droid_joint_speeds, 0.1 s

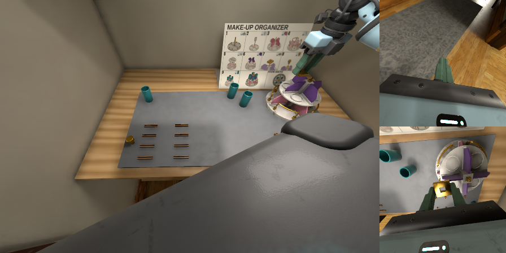R joints 146 88 -104 89 -89 104 16, 407 -606 1010, 1 1 -100, -25 -97 -1, 37. L joints 30 19 -114 39 -85 45 -155, -161 267 388, -82 0 -57, 0 100 0, 0. Torso joints 397. Base. Head -25 56. Camera 182 -30 1289, 51 -24 -83, -42 -91 0

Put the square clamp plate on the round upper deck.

[-0.06, 0.10, 0.13, -0.46, -0.19, 0.07, -0.29, 1.00, 0.00, 0.00, 0.00, -0.01, 0.00, 0.00, -0.01, 1.00, 0.000, 0.000, 0.000, 0.00, 0.00, 0.00]
